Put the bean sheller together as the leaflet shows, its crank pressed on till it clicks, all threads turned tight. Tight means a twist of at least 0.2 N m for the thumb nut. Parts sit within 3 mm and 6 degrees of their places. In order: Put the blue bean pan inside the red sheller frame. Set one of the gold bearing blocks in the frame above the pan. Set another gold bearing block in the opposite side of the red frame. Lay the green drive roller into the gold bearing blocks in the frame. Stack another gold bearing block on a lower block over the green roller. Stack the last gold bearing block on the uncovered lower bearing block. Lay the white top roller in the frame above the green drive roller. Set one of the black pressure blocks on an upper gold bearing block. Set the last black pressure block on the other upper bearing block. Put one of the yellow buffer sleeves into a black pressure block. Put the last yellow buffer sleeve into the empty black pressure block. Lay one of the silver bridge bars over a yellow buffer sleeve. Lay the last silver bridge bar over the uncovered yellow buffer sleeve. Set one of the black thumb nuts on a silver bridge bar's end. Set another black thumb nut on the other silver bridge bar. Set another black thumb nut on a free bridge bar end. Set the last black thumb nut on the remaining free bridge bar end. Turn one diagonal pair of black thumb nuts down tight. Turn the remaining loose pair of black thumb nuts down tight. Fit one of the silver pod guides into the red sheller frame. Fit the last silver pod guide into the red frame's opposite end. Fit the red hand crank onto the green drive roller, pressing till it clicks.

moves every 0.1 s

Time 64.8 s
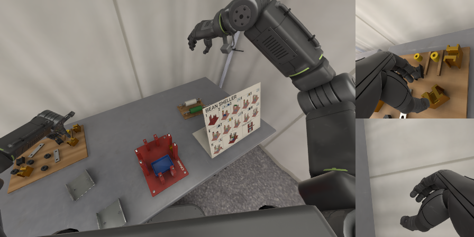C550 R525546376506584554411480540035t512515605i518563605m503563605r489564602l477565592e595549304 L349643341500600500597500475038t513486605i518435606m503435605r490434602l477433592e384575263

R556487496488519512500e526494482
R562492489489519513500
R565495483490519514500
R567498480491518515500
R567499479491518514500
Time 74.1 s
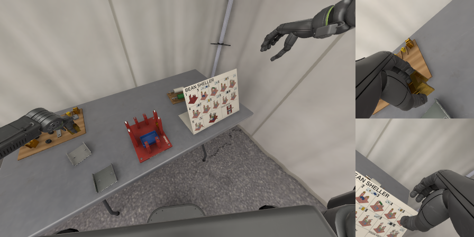C550 R582544360488596527461471587035t512515605i518563605m503563605r489564602l477565592e624550272 L372627341500600500558500419021t512479605i518445606m503445605r489446602l477449592e376565248

L530477500500526499500
L531478500500526500500
L531479500500525500500
L532481500500525500500
L532482499500525499500
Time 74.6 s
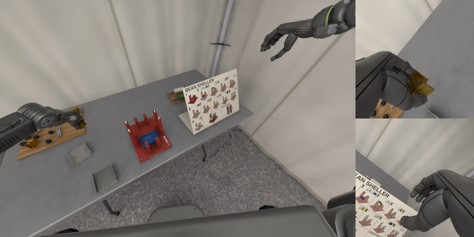C550 R582544360488596527461471587035t512515605i518563605m503563605r489564602l477565592e624550272 L385619341500600500526500404021t512479605i518445606m503445605r489446602l477449592e375562246

L533484499500526499500
L533485500500526499500
L534487500500526499500
L534488500500525500500
L534489500500525500500
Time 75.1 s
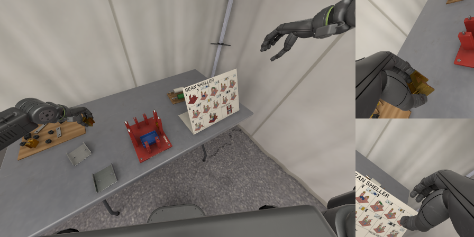C550 R582544360488596527461471587035t512515605i518563605m503563605r489564602l477565592e624550272 L398614341500600500491500400021t512479605i518445606m503445605r489446602l477449592e375561246

L535491500500525500500e502499510
L535492500500525499500
L536494500500526499500
L536495499500526499500
L537496499500526499500
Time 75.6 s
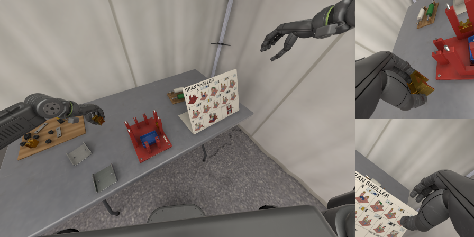C550 R582544360488596527461471587035t512515605i518563605m503563605r489564602l477565592e624550272 L410611341500600499461500408021t512479605i518445606m503445605r489446602l477449592e376562251

L537497499500525500500
L537498500500525500500
L537498500500525500500
L538498500500525499500
L538499500500525499500
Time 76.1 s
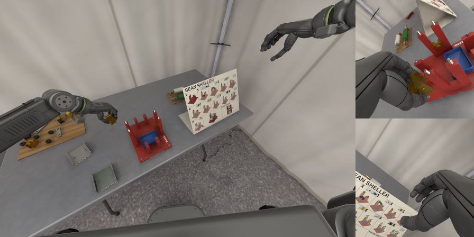C550 R582544360488596527461471587035t512515605i518563605m503563605r489564602l477565592e624550272 L426611342500600499429499430021t512479605i518445606m503445605r489446602l477449592e379565259

L538501500500525499500t501485496i499510497r501502499
L536505500500524500500
L527517499500519500500
L518527499500513500500
L508525498
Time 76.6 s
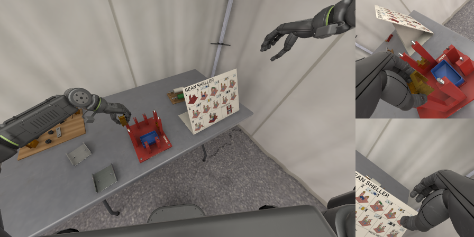C550 R581544360488596527461471587035t512515605i518563605m503563605r489564602l477565592e623550272 L439615342500600499411500454021t512479605i517445606m503445605r490446602l477449592e384569267

L503515498
hold
hold
hold
Lr500501500
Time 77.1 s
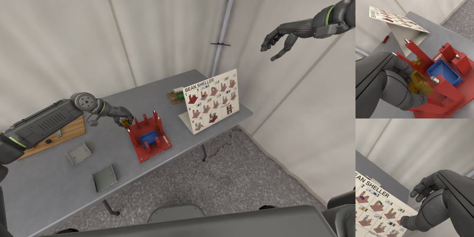C550 R582544360488596527461471587035t512515605i518563605m503563605r489564602l477565592e624550272 L440620342500600499410500456021t512479605i517445606m503445605r490446602l477449592e385571268

hold
L501499499498499499500
L501498499498498498500
hold
L500501499e500498501
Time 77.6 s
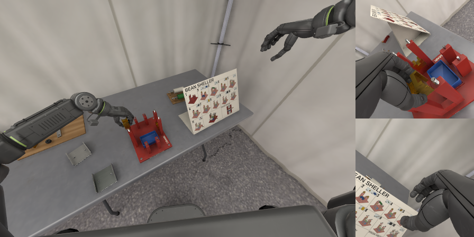C550 R582544360488596527461471587035t512515605i518563605m503563605r489564602l477565592e624550272 L440619342502600497411500454021t512479605i517445606m503445605r490445602l477449592e385571268

L500506498
L500511499
L500516499
L500522499
L500527499
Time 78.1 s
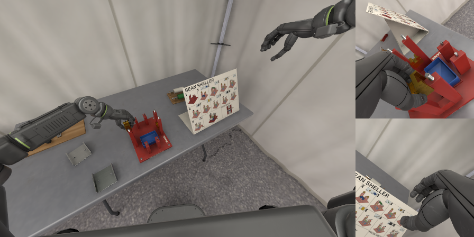C550 R582544360488596527461471587035t512515605i518563605m503563605r489564602l477565592e624550272 L440624342502600497411500454021t512479605i517445606m503445605r490445602l477449592e385573268

L500526498504500502500
L500517497510500506500
L501509496516500510500
L502502495520500512500
L502500495521500513500
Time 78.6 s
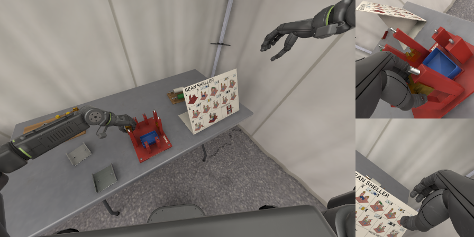C550 R582544360488596527461471587035t512515605i518563605m503563605r489564602l477565592e624550272 L440632341494599510411499454021t512479605i517445606m503445605r490445602l477449592e384574265

L502499496522500512500
L502499496522500512500
L502500495522501512500
L502500495522501512500
L502501496522501513500
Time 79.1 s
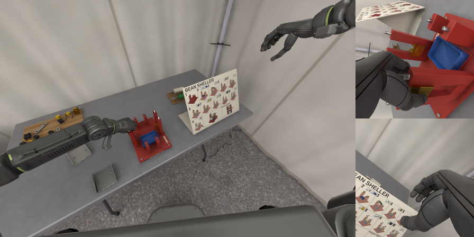C550 R582544360488596527461471587035t512515605i518563605m503563605r489564602l477565592e624550272 L440632341477588541411498454021t513479605i517445606m503445605r490445602l477449592e382575259

L502501496522500513500
L502501496523500513500
L502500496523500513500
L502501496523500513500
L502502497522500513500e505520488
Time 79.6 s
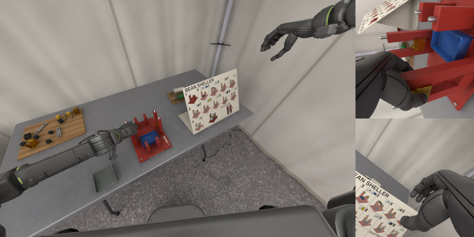C550 R582544360488596527461471587035t512515605i518563605m503563605r489564602l477565592e624550272 L441632341463566565412497453021t513479605i517446606m503445605r490445602l477449592e382582254

L502503497522500513500
L501503497522500513500
L501504497523500513500
L501506497522500512500
L501509498521500512500
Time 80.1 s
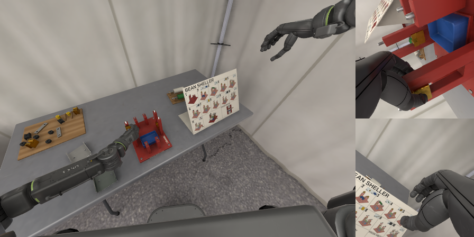C550 R582544360488596527461471587035t512515605i518563605m503563605r489564602l477565592e623550272 L441633341454537581412497452021t513479605i517446606m503445605r490445602l477449592e386591248

L500516498516500510500
L500526498
L500534498
L500539499
L500536499
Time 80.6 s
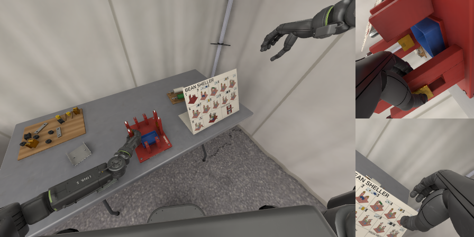C550 R581544360488596527461471587035t512515605i518563605m503563605r489564602l477565592e623550273 L441645341452525584413496452021t513479605i517446606m503445605r490446602l477449592e391600245

L500528499e511512501
L500518498
hold
hold
hold
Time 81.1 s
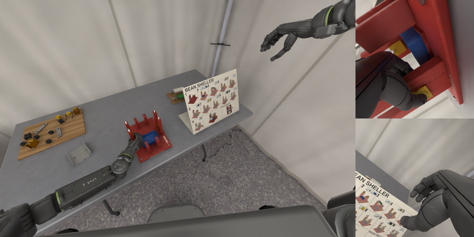C550 R581544360488596527461471587035t512515605i518563605m503563605r489564602l477565592e623550273 L440650341452525584413496451021t512479604i517446606m503445605r490446602l477449592e394604245

L500501499
hold
L500501499t502488497i500508498m500502499
Lt501496500i500503500m500501500
Lt500501500i500499500m500499500r500499500l500499500
Lt500501500i500499500m500498500r500498500l500498500
Lt500501500i500498500r500497500l500497500
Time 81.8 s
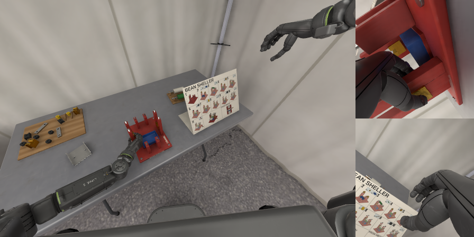C550 R581544360488596527461471587035t512515605i518563605m503563605r489564602l477565592e623550273 L441651341452525584413496452024t511481605i517444606m503444605r490445602l477448592e394604245

Lt500502500i500497500m500497500r500497500l500497500
Lt501505499i500493499m500494500r500494500l500493500
Lt501505499r500493500l500488500
Lt501503500l500490500
Lt501500500
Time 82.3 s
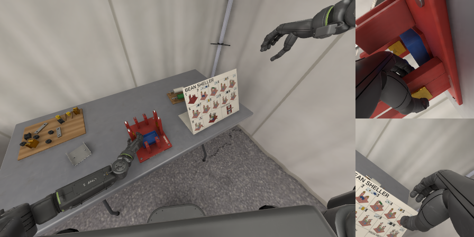C550 R581544360488596527461471587035t512515605i518563605m503563605r489564602l477565592e623550273 L441651340452525584413496452036t512486604i517437605m503437605r490437602l477436592e394604245

L500497499
L501483497
L502467495
L502454494
L503449493
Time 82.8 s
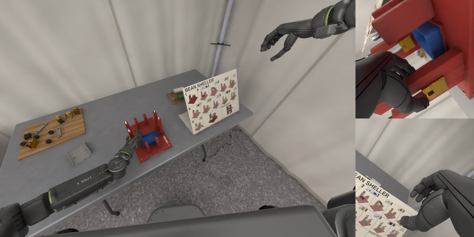C550 R581544360488596527461471587035t512515605i518563605m503563605r489564602l477565592e623550273 L441641339452525584413496451035t513485604i517437605m503437605r490437602l477435592e391601245

L503447493
L503447493
L504447493e485476505
L504446493e486476506
L504446493e487476507
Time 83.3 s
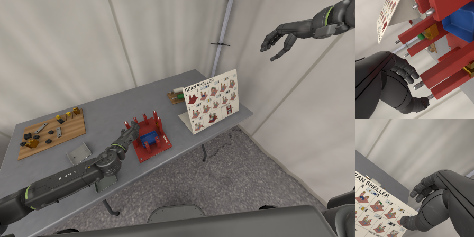C550 R581544360488596527461471587035t512515605i518563605m503563605r489564602l477565592e623550273 L443620337452525584413496452035t513485604i517437605m503437605r490437602l477435592e385591246

L503446493501500500500t500503500i500497500m500497500r500497500l500497500
L502443495t500508500i500492500m500491500r500491500l500491500
L501443496t500510500i500490500m500490500r500490500l501492500
L500457497
Ll500497499
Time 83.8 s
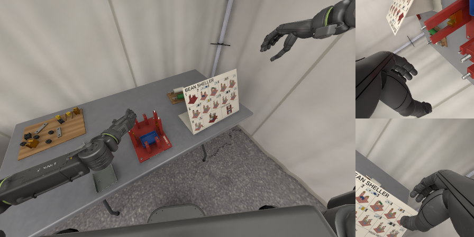C550 R581544360488596527461471587035t512515605i518563605m503563605r489564602l477565592e623550273 L444600335452525584413496452054t513494604i517427605m503427605r490427602l477426592e381583249

L500490499
hold
hold
hold
B502499500
B508498500
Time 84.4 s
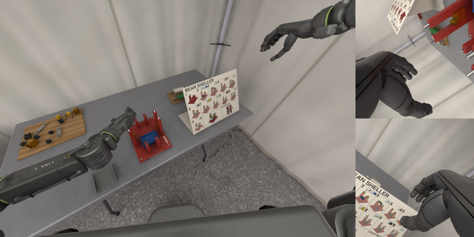C550 R581544360488596527461471587035t512515605i518563605m503563605r489564602l477565592e624550273 L444598335452525584413496452055t513495604i517427605m503427605r490426602l477426592e381582249

B518496500
L500501501 B528494500
B537491500
B544489500
B550487500
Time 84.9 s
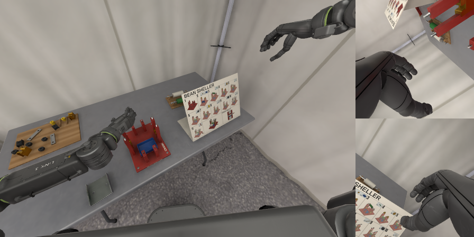C550 R581544360488596527461471587035t512515605i518563605m503563605r489564602l477565592e624550273 L444598336452525584413496452055t513495604i517427605m503427605r490426602l477426592e381582250

B555486499
B559486499
B561486500
B562485500
B561485500
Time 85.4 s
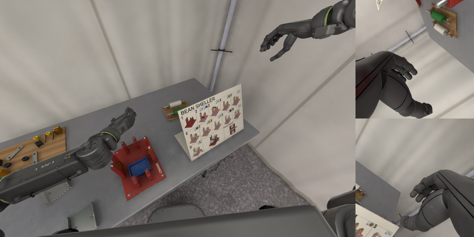C550 R581544360488596526461471587035t512515605i518563605m503563605r489564602l477565592e624550273 L444599335452525584413496452055t513495604i517427605m503427605r490426602l477426592e381582249

B557486500
B552487500
B547489499
B540490499
B531492500
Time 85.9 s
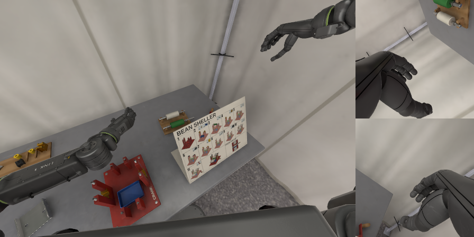C550 R581544359487596526461471587035t512515605i518563605m503563605r489564602l477565592e623550271 L444598335452525584413496452055t513495604i517427605m503427605r490426602l477426592e380582248

B522494500
B513497500
hold
hold
hold
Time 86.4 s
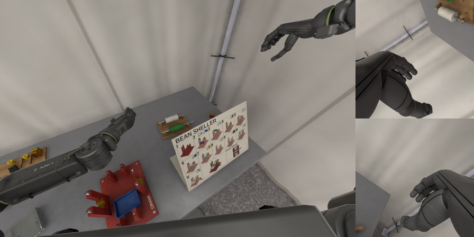C550 R582544359488596527461471587035t512515605i518563605m503563605r489564602l477565592e624550272 L444598335452525584413496452055t513495604i517427605m503427605r490426602l477426592e380582248

hold
hold
hold
hold
hold
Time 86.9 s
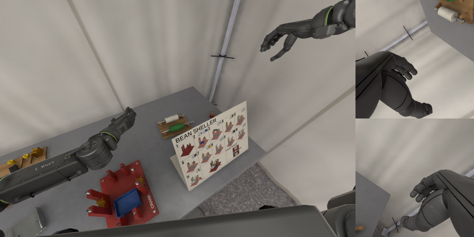C550 R581544360488596526461471587035t512515605i518563605m503563605r489564602l477565592e623550272 L444598335452525584413496452055t513495604i517427605m503427605r490426602l477426592e381582249

L501490519497494496500
L503481539493488492500
L505472557490484489500
L507469563489482487500
L507468564489482487500
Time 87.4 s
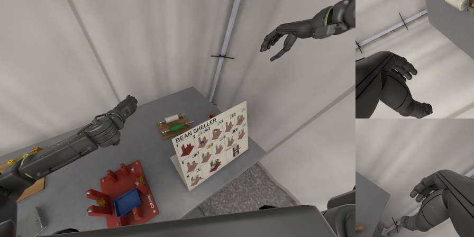C550 R581544360488596527461471587035t512515605i518563605m503563605r489564602l477565592e623550273 L444592350443536574421499439055t513495604i517427605m503427605r490426602l477426592e389586264

L507467563489481487500
L506467562489481487500e548485564
L507468562489482486500e550477561
L508471560489482486500e546464555
L510476555490482486500e544456549
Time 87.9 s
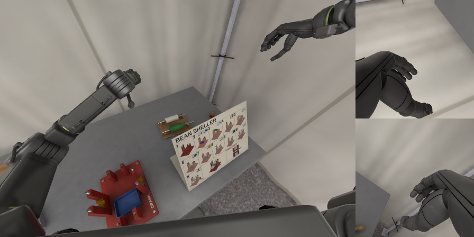C550 R582544360488596527461471587035t512515605i518563605m503563605r489564602l477565592e623550272 L447581374436558550439501421055t513495604i517426605m503427605r490426602l477426592e407580289

L512484546492481485500e540453541
L515492537493481485500e538458532
L519503526495481484500e535466525
L523513516496481484500e533475519
L527525505498481483500e525481513
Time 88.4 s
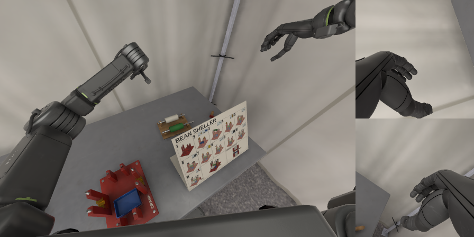C550 R581544360488596527461471587035t512515605i518563605m503563605r489564602l477565592e623550272 L454580388439575527462502408055t513495604i517426605m503427605r490426602l477426592e422565301

L531534496499481482500e520486509
L534542487500482482500e516491507
L536547482500482482500e515495505
L536549479500482482500e517501505
L537551478500481482500e519505504
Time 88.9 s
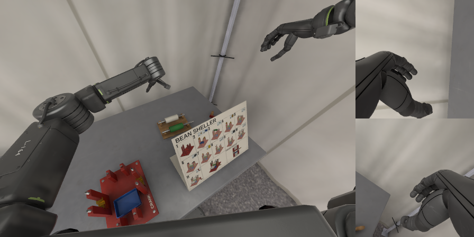C550 R581544360488596527461471587035t512515605i518563605m503563605r489564602l477565592e623550272 L468597384454588512487507401055t513495604i517426605m503427605r490426602l477426592e429561304

L537551478501481482500e520510503
L538551478501481482500e523512503
L537551478501482482500e523509503
L538551477500482482500e526507503
L537551477500482482500e529504504
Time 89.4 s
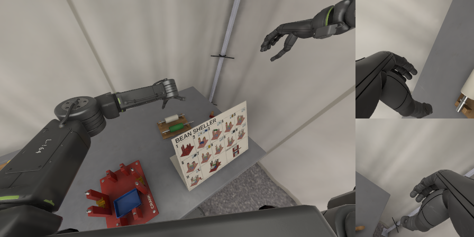C550 R581544360488596527461471587035t512515605i518563605m503563605r489564602l477565592e623550272 L482616376472596504512507401055t513495604i517426605m503427605r490426602l477426592e437565305

L537551477500481482500e529510501
L536551478501481482500e530519499
L535548479501482483500
L525535484500487488500
L513519490500493493500
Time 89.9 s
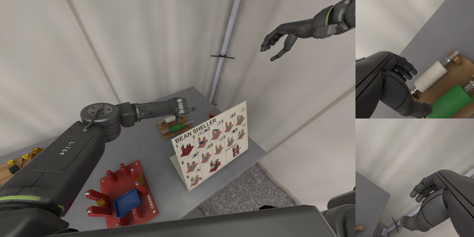C550 R581544360488596527461471587035t512515605i518563605m503563605r489564602l477565592e623550272 L499638367497600500539501408055t513495604i517426605m503427605r490426602l477426592e448571305

L504507495
L500501498
hold
hold
L502515495
